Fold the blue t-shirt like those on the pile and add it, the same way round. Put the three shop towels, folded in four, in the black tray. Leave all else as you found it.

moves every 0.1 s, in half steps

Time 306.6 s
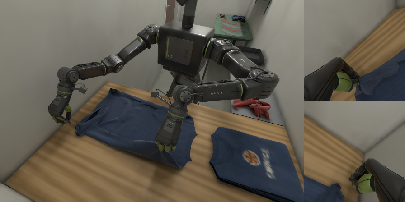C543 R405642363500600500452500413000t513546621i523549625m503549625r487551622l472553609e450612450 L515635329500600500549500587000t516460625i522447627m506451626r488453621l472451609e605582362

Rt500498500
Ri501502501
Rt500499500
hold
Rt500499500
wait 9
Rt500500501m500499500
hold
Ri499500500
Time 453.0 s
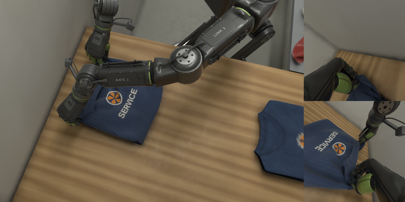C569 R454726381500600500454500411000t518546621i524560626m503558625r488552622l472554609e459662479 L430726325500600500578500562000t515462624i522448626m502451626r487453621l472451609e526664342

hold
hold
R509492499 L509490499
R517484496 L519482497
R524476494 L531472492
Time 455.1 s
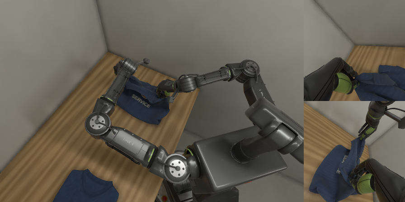C560 R526698371500600500421500561000t518546621i524560626m503558625r488552622l472554609e620647379 L473693402500600500547500412000t516462624i522448626m502451626r487453621l472451609e460650308

R484456463 L484448460
R484454463 L484448460
R486452464 L484446460
R487452463499500501500 L484446460
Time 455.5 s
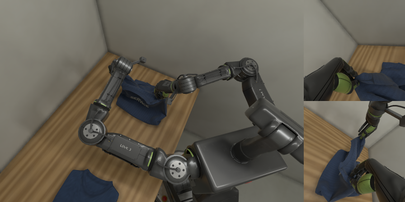C560 R522689364500600500421500561000t518546621i524560626m503558625r488552622l472554609e615642377 L469682393500600500547500412000t516462624i522448626m502451626r487453621l472451609e457648300

R486452461 L484446460
R486454461 L484450460
R486456461e474468481 L484452460
R487460463e477456475 L484456460
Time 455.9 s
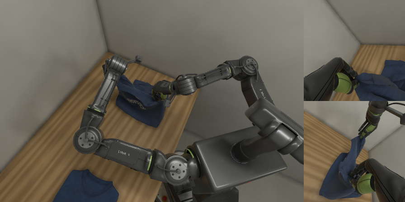C560 R519681357500600500421500561000t518546621i524560626m503558625r488552622l472554609e610636373 L465673386500600500547500412000t516462624i522448626m502451626r487453621l472451609e455646293

R486464461e478448471 L483460458
R484470460e478448468 L483466456
R484476463e478454468 L483472456
R486484461e477470472 L483482456499500499500
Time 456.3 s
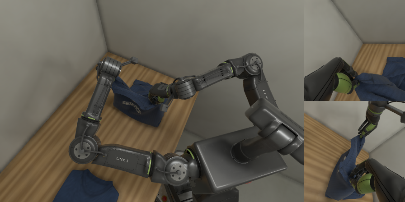C560 R514674348500600500421500561000t518546621i524560626m503558625r488552622l472554609e605625367 L460666375500600500547500412000t516462624i522447626m502451626r487453621l472451609e453645286

R486490461e472482476 L482490454
R483496461e473480474 L480498453
R483502461e473474468 L482506451
R486508461e474482472 L482512451
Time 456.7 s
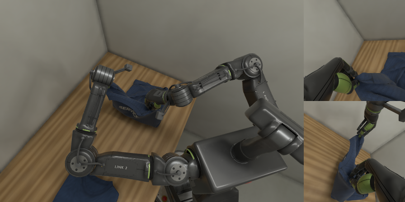C560 R511674341500600500421501561000t518546621i524560626m503558625r488552622l472554609e600620361 L456666367500600500548500412000t516462624i522448626m502451626r487453621l472451609e452648277

R487510466 L483514456
R490510471 L487514466
R494508481 L492512474
R499504490 L498506486
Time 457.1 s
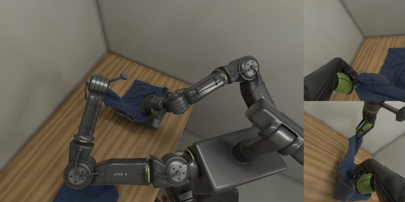C560 R508677334500600500421501561000t518546621i524560626m503558625r488552622l472554609e596619358 L452670358500600500547500412000t516462624i522448626m502451626r487453621l472451609e451652269

hold
R503498497
hold
hold
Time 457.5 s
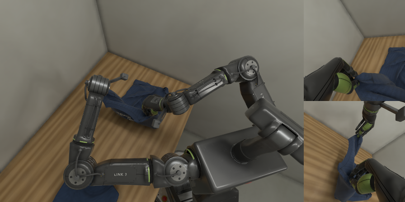C560 R508677334500600499421500561000t518546621i524560626m503558625r488552622l472554609e595620357 L452670359500600500547500412000t516462624i522448626m502451626r487453621l472451609e451652268

hold
hold
R506498500 L504496502 B500500501
R506498503 L507496504500502500500 B500500503
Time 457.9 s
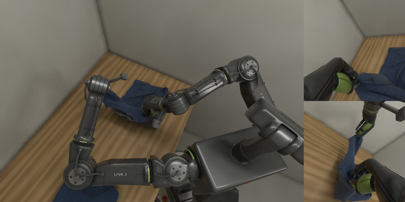C560 R508677334500600499421500561000t518546621i524560626m503558625r488552622l472554609e595620358 L452670359500600500548500412000t516462624i522448626m502451626r487453621l472451609e451652268

R507496504501502501500 L508496506 B500500504
R508496506 L508498509500502500500 B500500505
R508498506500502500500 L510498510501502501500 B499501506
R510498507500504500500 L512496513501504501500 B499501508
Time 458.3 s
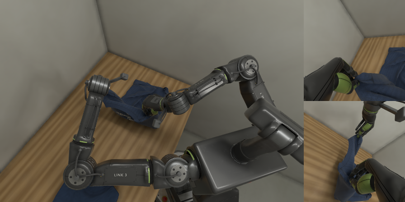C560 R508677334500600500421500561000t518546621i524560626m503558625r488552622l472554609e595619358 L452670359500600500547500412000t516462624i522448626m502451626r487453621l472451609e451651268

R511498509500504500500 L514496515500504500500 B500501509
R512498510500504500500 L515496519500504500500 B500501510
R512498513500504500500 L516498523500504500500 B499501511
R514498515500506500500 L519498523500504500500 B499501512
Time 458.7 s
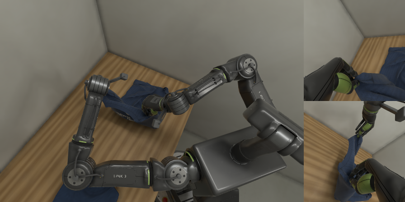C560 R508677334500600500421500561000t518546621i524560626m503558625r488552622l472554609e594619359 L452670359500600499547499412000t516462624i522448626m502451626r487453621l472451609e451650267

R515498513500506500500 L521496522500506500500 B499501514
R517498515500506500500 L520496525500506500500 B499501515
R518498516500506500500 L522496529501506501500 B499501516
R518498519500506500500 L524496532501506501500e502490526 B499501516
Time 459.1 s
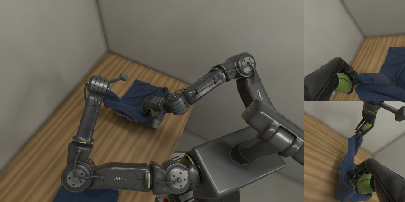C560 R508677334500600499421500561000t518546621i524560626m503558625r488552622l472554609e593619361 L452670358500600500547500412000t516462624i522448626m502451626r487453621l472451609e452649266

R519498520500506500500 L523496533500506500500e503484527 B499501517
R519496520501506499500 L524496535500506500500 B499501518
R521496519501508499500 L527498535500508500500 B499501520
R521498522500508500500e517492506 L529498536501508499500 B499501520
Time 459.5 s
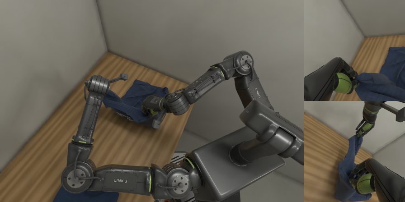C560 R508677334500600500420500561000t518546621i524560626m503558625r488552622l472554609e591619363 L452670358500600499548499412000t515462624i522448626m502451626r487453621l472451609e453646265

R522498523500508500500 L527496538501508499500 B499502521
R523498525500508500500 L530496541501508501500 B499502521
R523498525500508500500 L530498541501508501500 B499502522
R522498526500510500500 L531496542500510500500 B498502523
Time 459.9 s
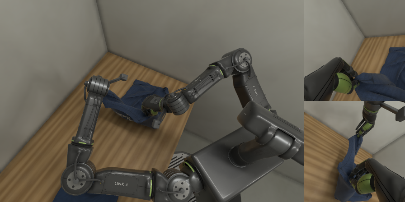C560 R508677334500600499420501560000t518546621i524560626m503558625r488552622l472554609e590618365 L452670358500600500548500412000t515462624i522448626m502451626r487453621l472451609e453644264

R525496526501510501500 L533496544500510500500 B498502524
R525496526501510501500 L533498544501510501500 B499501524
R525498526500510500500 L531498545501508501500 B499501524
R525500529499510499500 L532496549500508500500 B499502524
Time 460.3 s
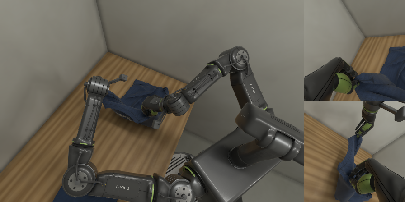C560 R507677334500600500420500561000t518546621i524560626m503558625r488552622l472554609e587618367 L452670357500600500548500412000t515462624i522448626m502451626r487453621l472451609e455643263

R525498529500508500500 L534496548500510500500 B498502524
R525498526501508499500 L532498546500510500500e510486540 B498502525
R526498528501510499500 L534496545500510500500e510488543 B499502525
R526496528500510500500 L534494545501510501500 B499502525
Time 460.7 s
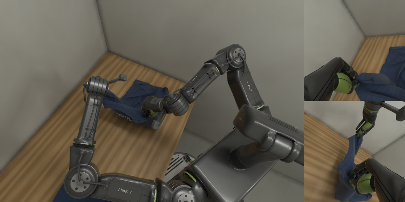C560 R507677333500600500420500560000t518546621i524560626m503558625r488552622l472554609e585617370 L451670357500600500548500412000t515462624i522448626m502451626r487453621l472451609e457641262

R525498529500510500500 L532498549501510501500 B498502525
R526498531500510500500 L532500549500510500500 B498502525
R526498528500510500500e527496511 L534496545500508500500 B499501525
R525498529500510500500e527494511 L534496545500508500500 B499501525
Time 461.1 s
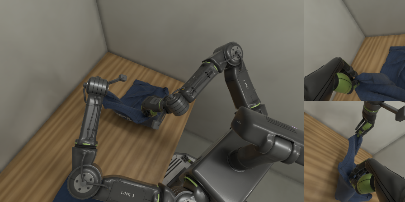C560 R507677333500600500420500560000t518546621i524560626m503558625r488552622l472554609e583617372 L451670357500600499548499413000t515462624i522448626m502451626r487453621l472451609e460640261

R525498529500510500500 L534496548501510501500 B499502525
R523496528501510501500 L531496548503510500500 B498502524
R522498526500508500500 L530498543500508500500 B498502523
R525498526500508500500 L531498542500508500500e514494544 B499502523
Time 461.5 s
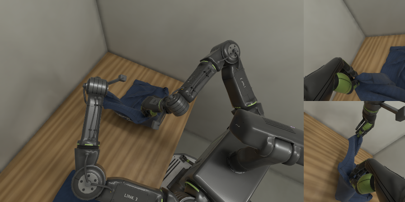C560 R507677333500600499420500560000t518546621i524560626m503558625r488552622l472554609e580617374 L451670356500600500549500413000t515462624i522448626m502451626r487453621l472451609e463640260

R525498526500510500500 L533496544501510501500e514492541 B499502523
R522498526500510500500 L527496543501510501500 B499501522
R520498525501508499500 L528498542500508500500 B499501521
R520496525501508499500 L528498539500508500500 B499501521
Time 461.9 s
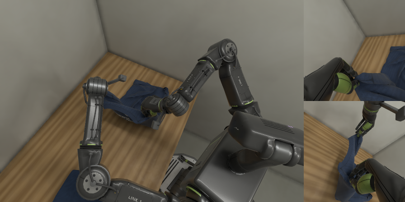C560 R507677333500600500420500560000t518546621i524560626m503558625r488552622l472554609e578617376 L451670356500600500549500413000t515462624i522448626m502451626r487453621l472451609e467639260

R519498523500508500500 L527498538500508500500 B498502521
R521498522500508500500 L524496535500506500500 B498502520
R519498520500506500500 L526496533500506500500 B499501518
R518498519500506500500 L523496533501506501500 B499501517
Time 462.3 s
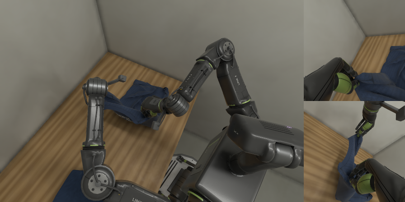C560 R507677332500600500419500559000t518546621i524559626m503558625r488552622l472554609e576617377 L451670355500600500549500413000t515462624i522448626m502451626r487453621l472451609e470639260

R516498520500506500500 L522498535501506501500 B499501516
R515498519500506500500 L519498529500506500500 B499501516
R514498515501506501500 L520498525500506500500 B500501515
R514498515501506501500 L519498523500506500500e512496524 B500501514
